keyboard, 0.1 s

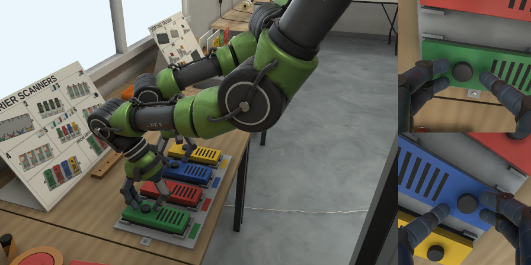R -69 563 779, -3 100 -2, -96 -3 -29, 33, tips 0 -26 145, 12 25 147, -12 24 146. L -130 563 595, -3 100 0, 96 3 -28, 33, tips 0 25 145, 12 -25 147, -12 -25 146. Base. Camera 623, 0 52 86, 100 0 0

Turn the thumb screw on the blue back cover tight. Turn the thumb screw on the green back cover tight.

R> a1 q12 L> d1 w1 q12
